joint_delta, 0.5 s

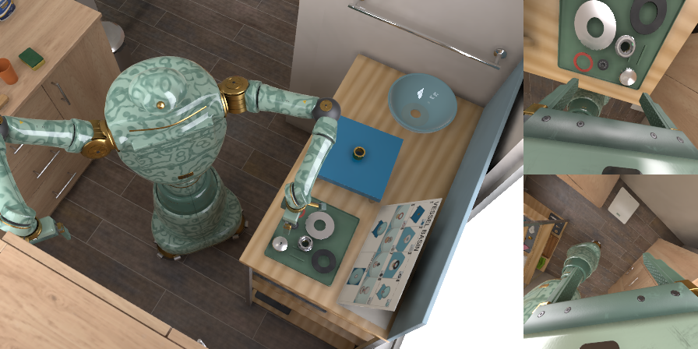R joints 15 132 -4 105 164 -103 40, 345 -454 373, 0 0 -100, 0 -100 0, 110. L joints 113 56 -111 105 -112 97 -116, 467 294 172, 0 0 -100, 72 -69 0, 110. Torso joints 357. Base. Camera 971 -50 1808, -38 17 -91, 36 93 2

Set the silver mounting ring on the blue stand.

L419563481393487418487500 B500500500
